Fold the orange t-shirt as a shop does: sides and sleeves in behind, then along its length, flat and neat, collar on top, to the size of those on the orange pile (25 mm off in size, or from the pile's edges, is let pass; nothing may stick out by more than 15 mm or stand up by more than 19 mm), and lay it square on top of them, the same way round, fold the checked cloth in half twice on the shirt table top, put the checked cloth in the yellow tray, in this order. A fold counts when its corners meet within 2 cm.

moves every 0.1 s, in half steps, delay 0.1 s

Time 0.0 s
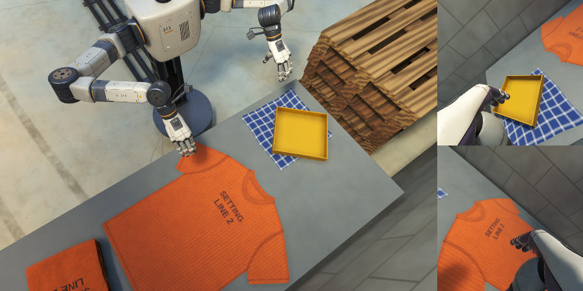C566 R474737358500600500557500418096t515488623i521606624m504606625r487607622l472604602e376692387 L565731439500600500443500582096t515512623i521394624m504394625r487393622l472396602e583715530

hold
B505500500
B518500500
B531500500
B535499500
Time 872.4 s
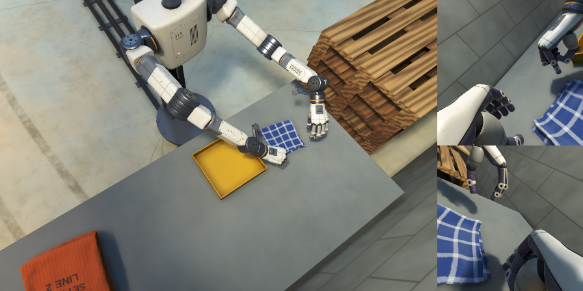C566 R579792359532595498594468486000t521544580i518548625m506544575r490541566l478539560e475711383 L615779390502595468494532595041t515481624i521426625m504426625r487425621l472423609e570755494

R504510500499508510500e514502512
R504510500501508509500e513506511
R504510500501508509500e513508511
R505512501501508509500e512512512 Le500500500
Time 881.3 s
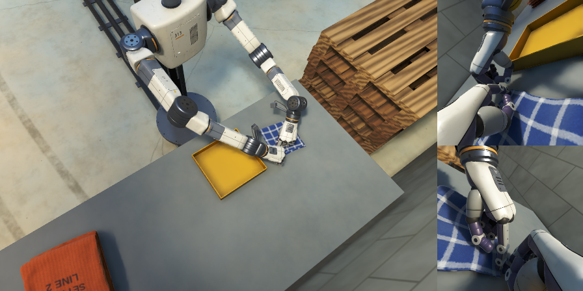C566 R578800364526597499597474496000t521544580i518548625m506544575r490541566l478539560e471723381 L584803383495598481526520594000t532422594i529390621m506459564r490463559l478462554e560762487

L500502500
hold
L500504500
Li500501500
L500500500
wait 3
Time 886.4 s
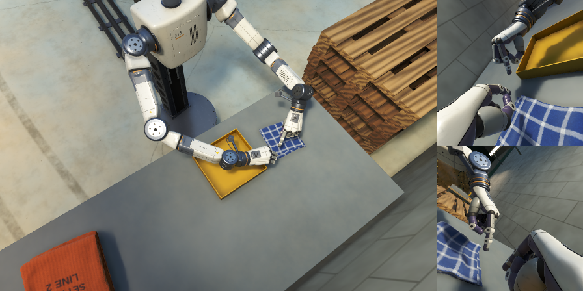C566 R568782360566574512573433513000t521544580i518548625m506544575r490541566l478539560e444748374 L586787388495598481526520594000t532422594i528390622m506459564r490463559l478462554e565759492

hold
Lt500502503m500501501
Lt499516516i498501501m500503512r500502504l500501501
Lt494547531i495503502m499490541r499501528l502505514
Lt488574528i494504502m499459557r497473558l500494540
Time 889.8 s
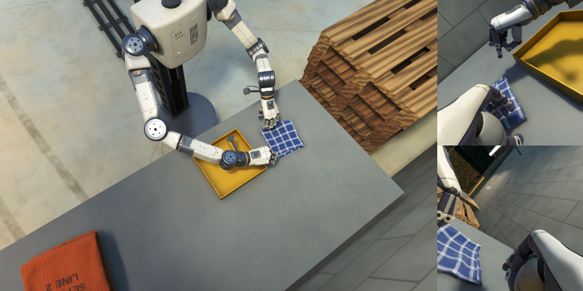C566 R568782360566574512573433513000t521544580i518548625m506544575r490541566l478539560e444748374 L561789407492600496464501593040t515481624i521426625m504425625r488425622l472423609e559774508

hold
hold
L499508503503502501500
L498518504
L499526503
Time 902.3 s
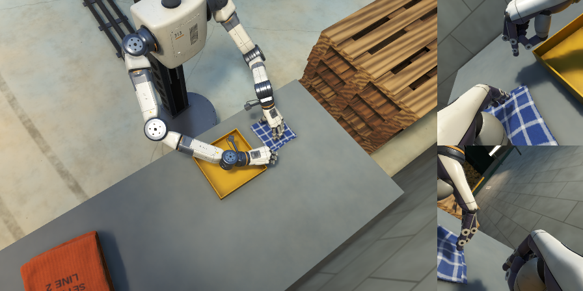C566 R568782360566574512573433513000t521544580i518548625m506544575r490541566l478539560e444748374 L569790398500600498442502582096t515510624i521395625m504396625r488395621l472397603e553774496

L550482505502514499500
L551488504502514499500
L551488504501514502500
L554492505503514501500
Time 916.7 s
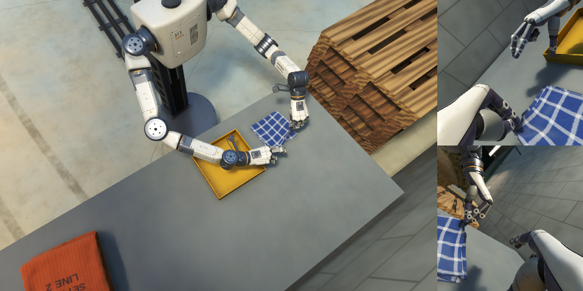C566 R568781360566574512573432512096t515486622i523606624m506606625r490541566l479539560e444748374 L595781399503599486485514598000t512454623i522453624m505448628r488453622l473451610e568762504

R527468498507516489500t500503501e508492498
R528470497508518490500t500504502e509494499
R527470495509522492500e509492499
R527474495513524495500e509488499
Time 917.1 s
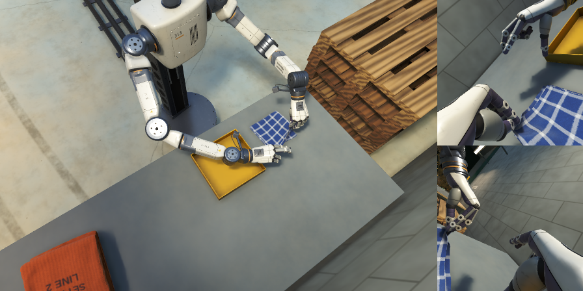C566 R573775359572569508569427502096t515486622i523606624m506606625r490541566l479539560e445747374 L595781399503599486485514598000t512454623i522453624m505448628r488453622l473451610e568762504

R525484495514526501500e512490500
R528490488514532508500
R528498481511536514500e528488504
R521508485510534524500e529486506
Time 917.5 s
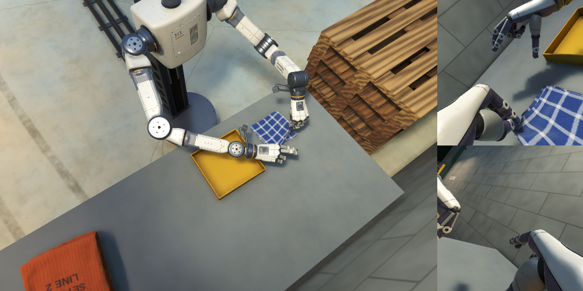C566 R579771357573568501567428482096t515487623i523606624m506606625r490541566l479539560e448745374 L595781399503599486485514598000t512454623i522453624m505448628r488453622l473451610e568762504

R514522496509528534500e528488509
R507522500505522544500e537486511
R506522506502516550500e547486516
R500516512498508552500e551484519
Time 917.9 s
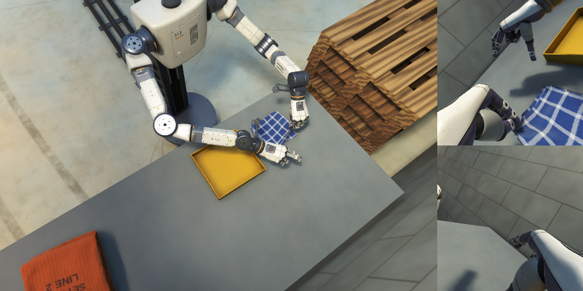C566 R582775355555583491576446463096t515487623i523606624m506606625r490541566l479539560e455742376 L595781399503599486485514598000t512454623i522453624m505448628r488453622l473451610e568762504

R495516526500498551500e549484520
R487512538503488549500e546484519
R485506549506482545500e542486519
R484502551507480540500e535486519
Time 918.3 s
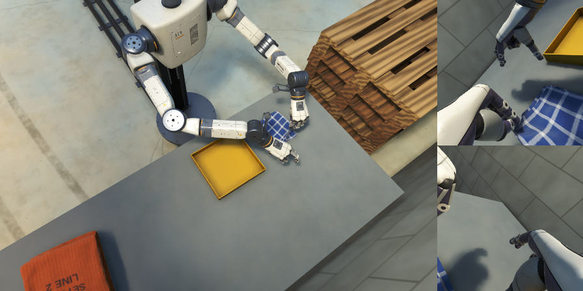C566 R579779360523597492590476464096t515487623i523606624m506606625r490541566l479539560e464739380 L595781399503599486485514598000t512454623i522453624m505448628r488453622l473451610e568762504

R486502550509478532500e530488515
R487498545508480525500e524490514
R489496532507484519500
R492496521504488511500
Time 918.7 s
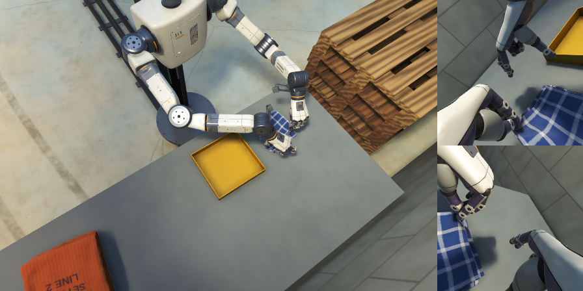C566 R575780370500600499597500477096t515487623i523606624m506606625r490541566l479539560e470737383 L595782399502599486485514598000t512454623i522453624m505448628r488453622l473451610e568762504

R496500509503494505500
hold
hold
R504502502t500503501i500498501m500497500 L499498503500504500500
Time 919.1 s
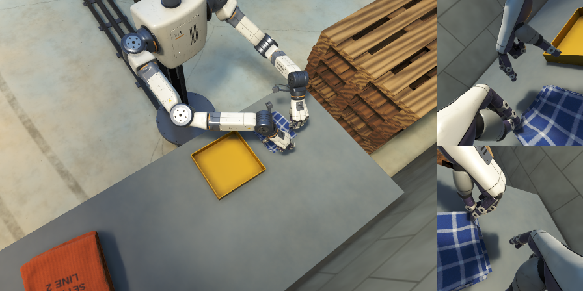C566 R574779373495600501598505482096t515487623i523606624m506606625r490541566l479539560e471736384 L595781399503599486485514598000t512454623i522453624m505448628r488453622l473451610e568762504

R508504505t500512501i500488501m500488500 L498496504498506501500
R513508506501500502500m500488500 L498494504497510499500
R517510509t500513500i500488500m500488500 L496492505497512499500
R522512510500500504500t500511500i500489500m500488500 L497490506496516500500
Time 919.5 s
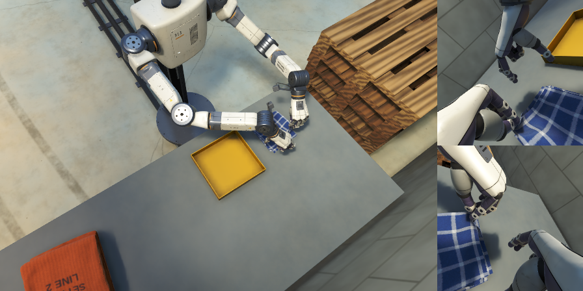C566 R575780374495600501598506482084t515497624i523596626m506597625r490541566l479539560e473736385 L594781400502599485489515598000t512454623i522453624m505448628r488453622l473451610e568762504

R526514513t500513500i500488500m500488500 L495486508496518500500
R530516515500500504500t500513500i500488500m500488500 L496486509496520500500
R529516513t500512500i500489500m500488500 L496486509496520500500
R526514513499500503500t500503500i500498500m500498500e533482529 L495488508497518502500
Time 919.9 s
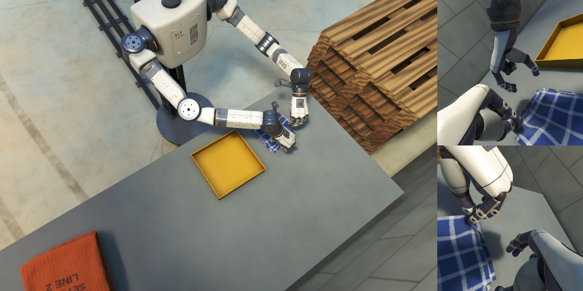C566 R580783376492600502598509482056t515511624i523582625m506583625r490541566l479539560e479735391 L593778401500598482501518598000t512454623i522453624m505448628r488453622l473451610e569761506

R519512509499500503500t501514498i500493499m500493498r500500498l500501498e528480523 L494490506497514502500
R515508505t500502500i500497500m500498500r499500500l500501500e521484520 L496492505497510502500
R510504506t500506499i500495499m500495499r500500499e517488513 L498494504497508499500
Rt501516496i499490498m500490498r500500498l500500498
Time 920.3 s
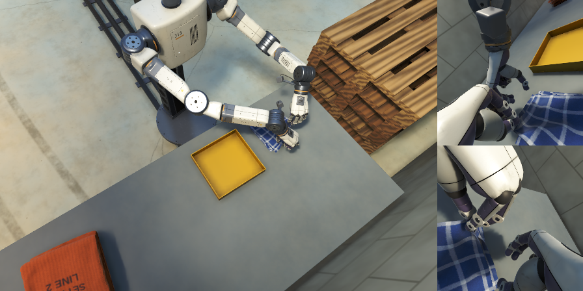C566 R585785378490599502598510482036t515523623i523574625m506575624r490541565l479540559e485731397 L592776402497598480511520597000t512454623i522453624m505448628r488453622l473451610e570760506

R503502501500500500500t500498501i500500501m500500501r500500501l500499500 L500500500500502500500
Ri501503501r500500501
Ri501506501
Rm500502500
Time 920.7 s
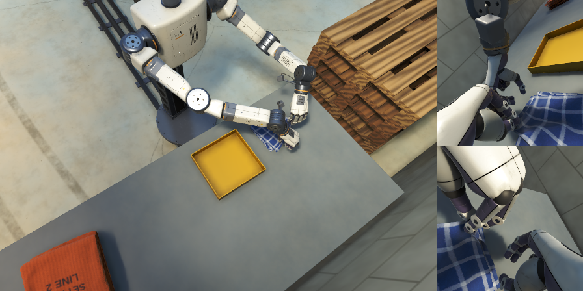C566 R585786379490599502598511482032t515524624i523572625m506572625r490540566l478539559e486730398 L592776402497598480513521597000t512454623i522453624m505448628r488453622l473451610e570760506

Rt500498500
hold
R499498498
hold
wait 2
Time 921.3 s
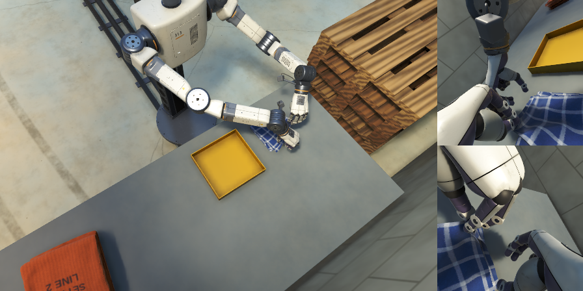C566 R585786379490599502598510482040t515519625i524574625m506574625r490540566l478539559e486730398 L592776402497598480513521597000t512454623i522453624m505448628r488453622l473451610e570760506

R500504500
R499506503500502500500
R500510504
R500512504e499498498
R501518506e503496501
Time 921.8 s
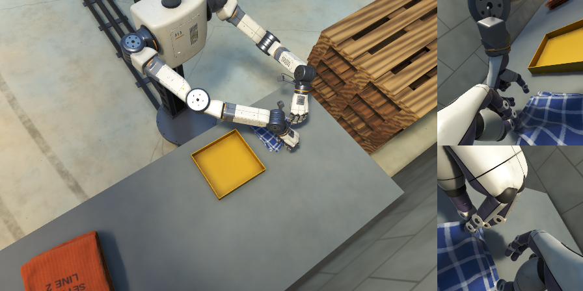C566 R585787379490599502598510481040t515519625i524574625m506574625r490540566l478539559e486731398 L592776402497598480513521597000t512454623i522453624m505448628r488453622l473451610e570760506

R501518506500502500500e504502502
R501520509e504504502
R499522510501502502500e500504504
R498520508501502502500e502504503
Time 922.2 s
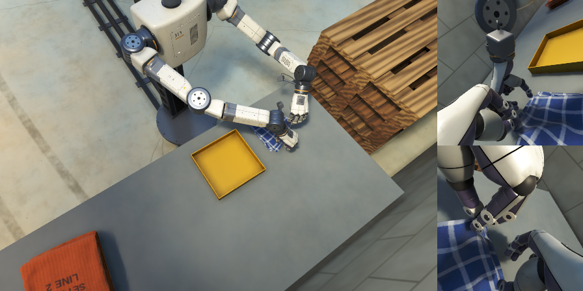C566 R585791381489599502597511481040t515519625i524574625m506574625r490540566l478539559e487731398 L592776402497598480513521597000t512454623i522453624m505448628r488453622l473451610e570760506

R496520509501502502500
R494518510500502504500
R493518511500502504500
R492514514501502506500
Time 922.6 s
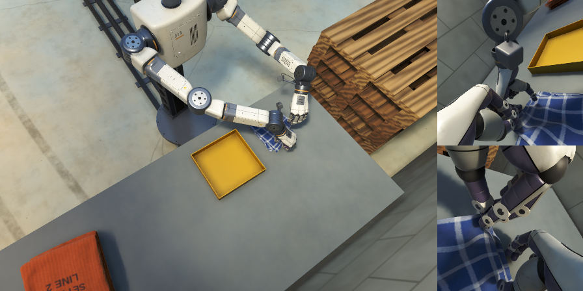C566 R584795382487599503597513479040t515519625i524574625m506574625r490540566l478539559e487732399 L592776402497598480513521597000t512454623i522453624m505448628r488453622l473451610e570760506

R490510515502502508500
R489504516502502508500
R487502517502502508500
R488500514501502506500
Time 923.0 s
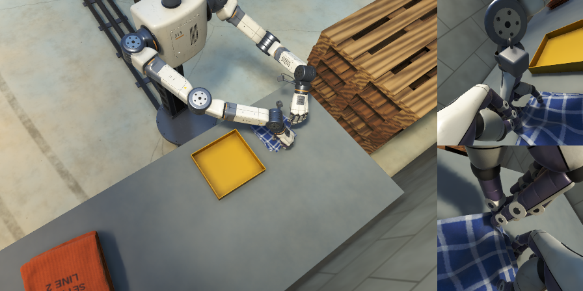C566 R582797386482598504596518478040t515519625i524574625m506574625r490541566l478539559e487733399 L592776402497598480513521597000t512454623i522453624m505448628r488453622l473451610e570760506

R491500512501502506500
R493500509
R495500508500500504500
hold
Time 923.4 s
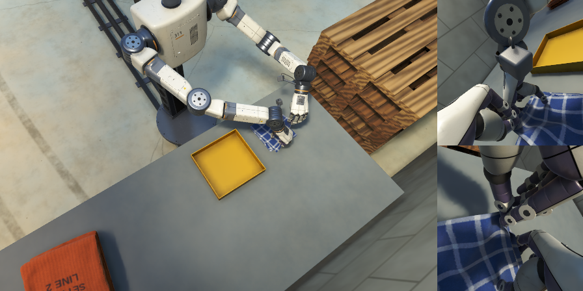C566 R580797388479598505595521477040t515519625i524574625m506574625r490541566l478539559e486733398 L592776402497598480513521597000t512454623i522453624m505448628r488453622l473451610e570760506

hold
hold
R500498500
R496498498500502500500
R494498497501506502500
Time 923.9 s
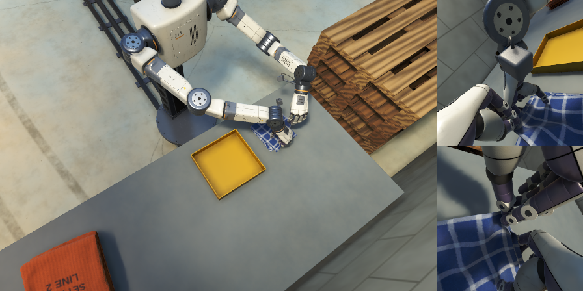C566 R580796388478597505595523477040t515519625i524574625m506574625r490541566l478539559e486733398 L592776402497598480513521597000t512454623i522453624m505448628r488453622l473451610e570760506

R490498494501508502500
R490496494501508502500
R486494492501508502500
R486492492500510500500
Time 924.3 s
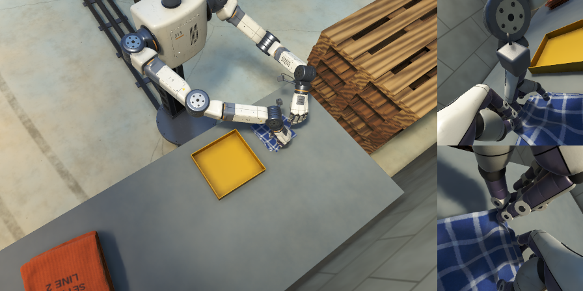C566 R578796387477597507593524472040t515519625i524574625m506574625r490541566l478539559e485733396 L592776402497598480513521597000t512454623i522453624m505448628r488453622l473451610e570760506

R485492490500512500500
R486494492501512502500
R488494491501512502500
R489492493500512500500 L500500500
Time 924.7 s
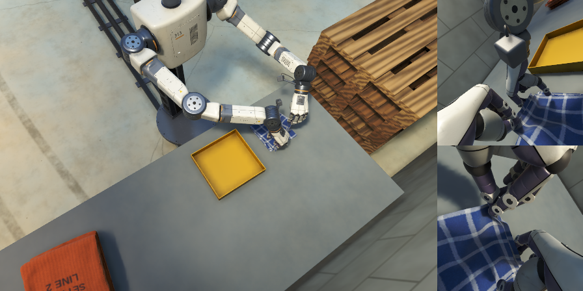C566 R575794385477597509590524465040t515519625i524574625m506574625r490541566l478539559e482732392 L592776402497598480513521597000t512454623i522453624m505448628r488453622l473451610e570760506

R486492492500512500500
R486494492500510500500
R490494494500508500500
R495496496500506500500
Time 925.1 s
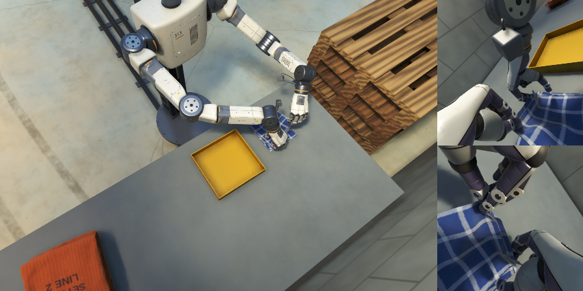C566 R572793384478597511587524458040t515519625i524574625m506574625r490541566l478539559e479732389 L592776402497598480513521597000t512454623i522453624m505448628r488453622l473451610e570760506

R496496498500504500500
hold
hold
hold
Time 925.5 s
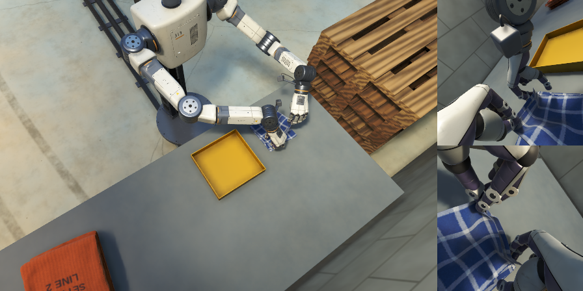C566 R572792384479597511586524456040t515519625i524574625m506574625r490541566l478539559e478731388 L592776402497598480513521597000t512454623i522453624m505448628r488453622l473451610e570760506

R500502500500502500500
hold
R498504501499502498500
R498506501498502497500
R497508502497504495500e489498490
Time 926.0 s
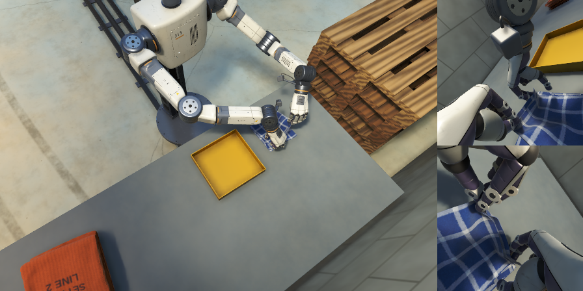C566 R572793384479597511586524455040t515519625i524574625m506574625r490540566l478539559e478732388 L592776402497598480513521597000t512454623i522453624m505448628r488453622l473451610e570760506

R498508504496504493500
R499506503496504493500
R499508503497504495500
R497508502497504495500
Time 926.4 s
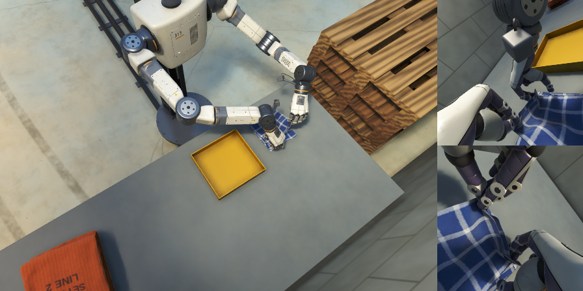C566 R571794384484598509586519452040t515519625i524574625m506574625r490541566l478539559e476732386 L592776402497598479513521597000t512454623i522453624m505448628r488453622l473451610e570760506

R497508502497504495500
R497506502497502495500
R499506503498502497500
R499506503498502497500
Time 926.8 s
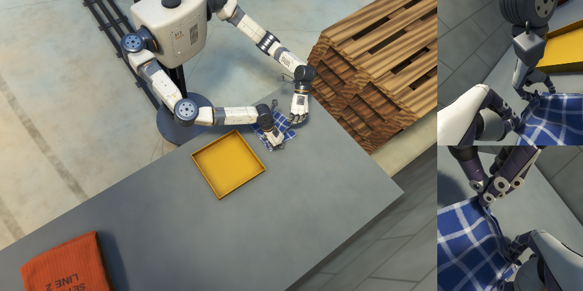C566 R571796384488599507585514449040t515519625i524574625m506574625r490540566l478539559e474733385 L592776402497598480513521597000t512454623i522453624m505448628r488453622l473451610e570760506

hold
R499502498499502498500
hold
hold
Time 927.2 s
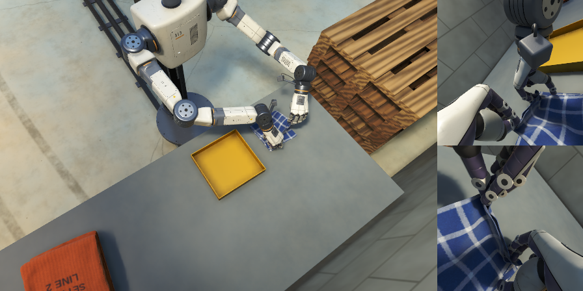C566 R571796385489599506585512448040t515519625i524574625m506574625r490541566l478539559e473734385 L592776402497598480513521597000t512454623i522453624m505448628r488453622l473451610e570760506

hold
R505502497498500497500t500506500i500496500m500495500
R512502493496498493500
R515502491495498491500i500496500
R515502491495500491500t500505500i500496500m500495500
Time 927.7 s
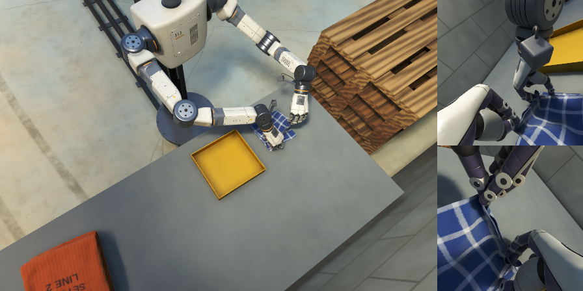C566 R572797384492600505585510448033t515523625i524572625m506571625r490541566l478539559e473734385 L592776402497598480513521597000t512454623i522453624m505448628r488453622l473451610e570760506

R512502493496500493500t500504500i500496500m500495500
R509502495497500495500t500504500i500496500
Rt500505500i500496500m500495500
Ri500496500m500495500
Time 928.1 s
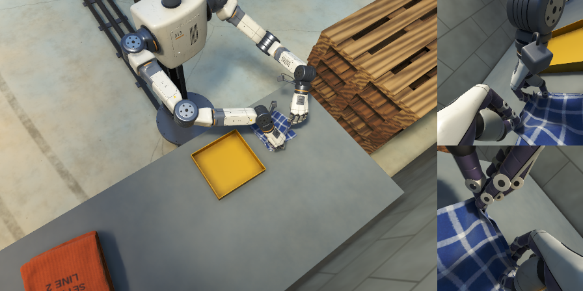C566 R575797382496600502585504448023t515528625i524567625m506565625r490541566l478539559e473735385 L592776402497598480513521597000t512454623i522453624m505448628r488453622l473451610e570760506

Rt500504500i500496500m500495500
Rt500505500i500496500m500495500
Rt500505500i500496500m500495500
Rt500505500i500496500m500495500
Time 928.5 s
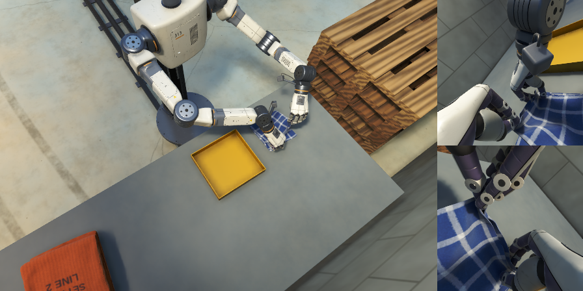C566 R575797382497600502585504448013t515533625i524562625m506560625r490541566l478539559e473735385 L592776402497598480513521597000t512454623i522453624m505448628r488453622l473451610e570760506

Rt500505500i500495500m500495500
Rt500505500i500495500m500495500
Rt500505500i500495500m500495500
Rt500506500i500495500m500495500
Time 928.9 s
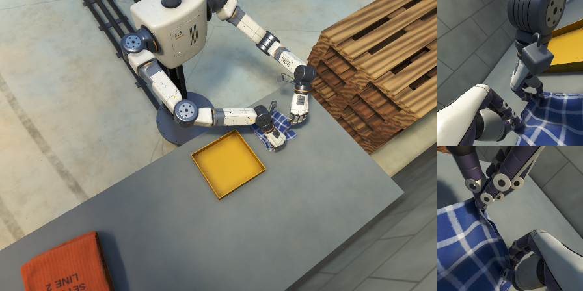C566 R575797382497600502585504448001t515539625i524557625m506554626r490541566l478539559e473735385 L592776402497598480513521597000t512454623i522453624m505448628r488453622l473451610e570760506

Rt500507499i500495500m500494499
Rt500508499i499494500m500494499
Rt499503498i499493498m499496498
Rt500508497i499496498m499494497
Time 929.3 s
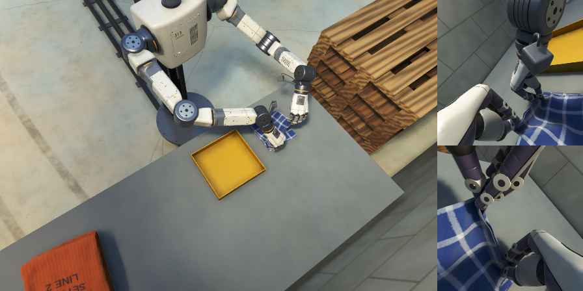C566 R575797382497600502585504448000t516539626i525554626m507552627r490541566l478539559e473735385 L592776402497598480513521597000t512454623i522453624m505448628r488453622l473451610e570760506

Rt500518494i498491497m498489495r500500498l501501499
Rt502526491i497489496m499487493r500500497l501501497
Rt502529490i496487496m498485493
Rr500500497
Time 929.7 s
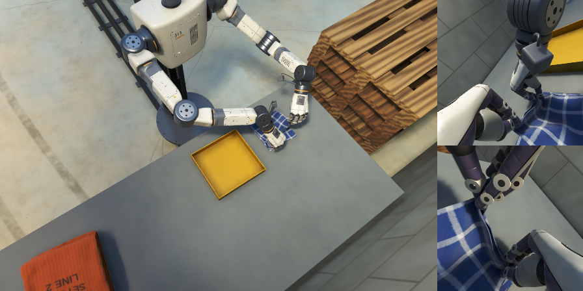C566 R575797382497600502585504448000t516539626i525551626m507551627r490541564l479539558e473735385 L592776402497598480513521597000t512454623i522453624m505448628r488453622l473451610e570760506

Rr500500497l500500498
Ri496487495l500500498
Rt501529489r500500497l500501498
Rr500500497l500501498
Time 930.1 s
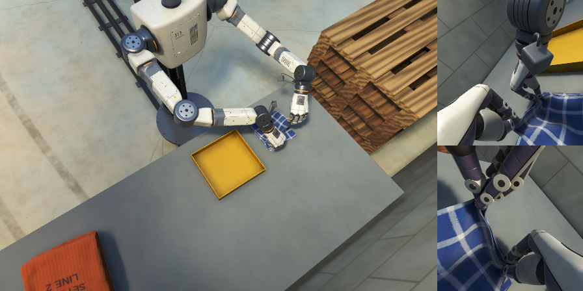C566 R575797382497600502585504448000t517539626i525551626m509552628r490540561l479540555e473735385 L592776402497598480513521597000t512454623i522453624m505448628r488453622l473451610e570760506

R498494504499500498500l500501498 L499498503500498500500
R494488506498500497500r500501497l500501498 L498496508
R491482508497500495500l500501498 L496494514500496500500
R490476511497500495500 L496492516500494500500
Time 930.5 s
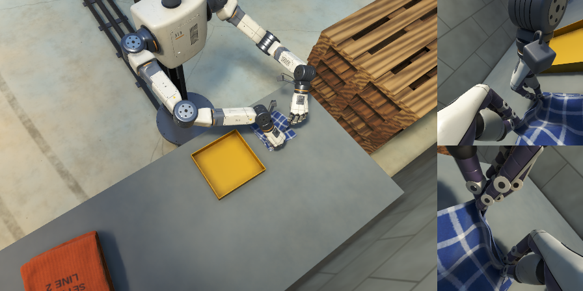C566 R575796383498600501585502448000t517539626i526550626m509551628r490541558l478541553e472735384 L592776403497598479512521597000t512454623i522453624m505448628r488453622l473451610e570760507

R487470517496498493500r499501499 L493490520500492500500
R484466521495498491500 L491490524500492500500
R482464525495498491500r499501499e476484479 L490490527500492500500
R479464524495498491500r500501499 L490490527500492500500
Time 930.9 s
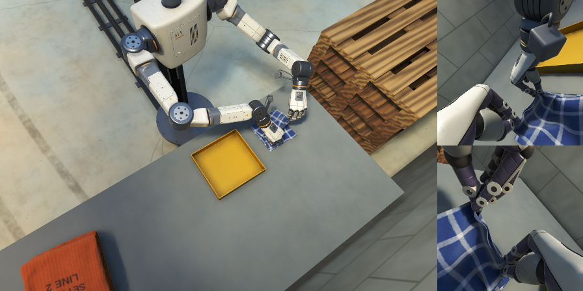C566 R572790386503600498586496449000t517539626i526550626m509551628r490542556l478542551e468733381 L590774407498598479507521598000t512454623i522453624m505448628r488453622l473451610e570761512

R478466525495498491500 L490490527500492500500
R479470527495498491500 L490490527500492500500
R479470527496498493500 L489492525498494501500
R478472529496498493500 L489492525498494501500
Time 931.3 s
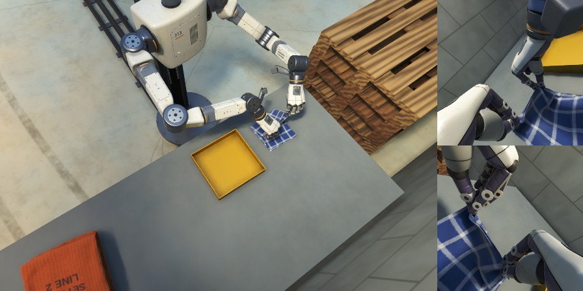C566 R568783391510599495586489450000t517539626i526550626m509551628r490543556l478542551e463731377 L588772412500598479501521598000t512454623i522453624m505448628r488453622l473451610e570763518

R476474530496498493500 L490494527500492500500
R475476533497498495500e487488489 L487494526499492498500
R474478531497498495500 L487494526497494499500
R474478531497496495500 L487494526498494501500
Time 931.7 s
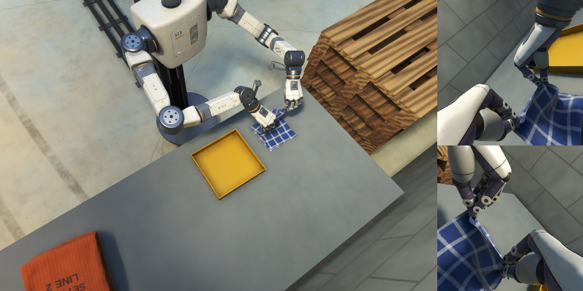C566 R563778397515599492586483452000t517539626i526550626m509551628r490543556l478542551e460730375 L586770417501598478496522597000t512454623i522453624m505448628r488453622l473451610e570764523

R475478533497496495500 L489494525500494500500
R474480531497498495500 L489496525500494500500
R479482527497498495500 L490496522498494501500
R482484525498498497500 L491496519498494501500
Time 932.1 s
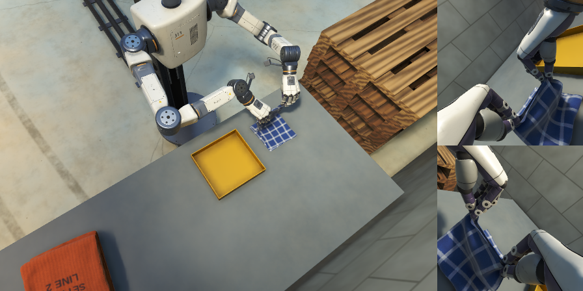C566 R558773403519598490586478454000t517539626i526550626m509551628r490543556l478542551e458729373 L584769423502597477492523597000t512454623i522453624m505448628r488453622l473451610e569765529

R487488517499498498500 L495498515
R491492512 L496498509500498500500
R494496506499500498500
L501500502
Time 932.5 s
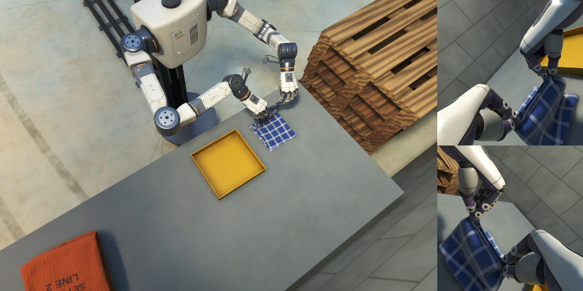C566 R555771407521597489586476455000t517539626i526550626m509551628r490543556l478542551e457729373 L582768426502597476489524596000t513454623i522453624m505448628r488453622l473451610e568765532

hold
hold
hold
R496500505 L497502506499500498500
R491502512499498498500 L492504514
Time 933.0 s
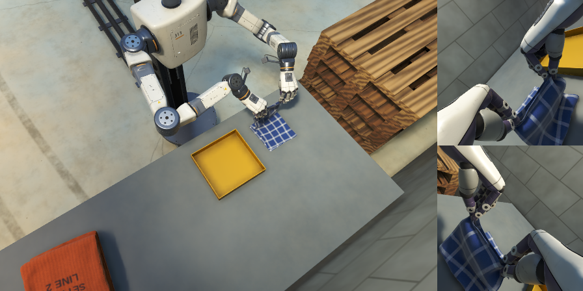C566 R555770407522597489586475455000t517539626i526550626m509551628r490543556l478542551e457729373 L582768426502597476489524596000t513454623i522453624m505448628r488453622l473451610e568765532

R485504523498498497500 L487506522496500498500
R481506527497498495500e497504499 L482506525493500500500
R477508532496498493500 L477512532493502500500
R473512537496498493500 L473516537493502500500
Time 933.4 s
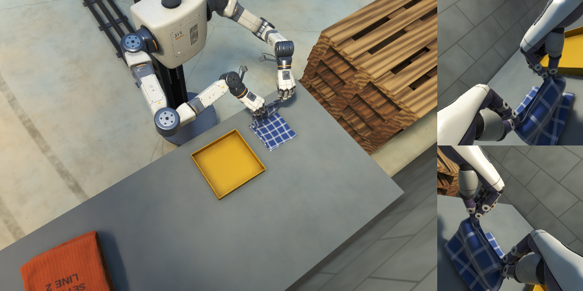C566 R553771411524596488586473456000t517539626i526550626m509551628r490543556l478542551e456730373 L579769429503596473489527596000t513454623i522453624m505449628r488453622l473451610e566766538

R472518540496496493500 L472520540490502499500
R472522540496496493500 L472524540490502499500
R474526539498498492500 L474526539490502499500
R476526538498498492500e502526511 L476528538493502500500
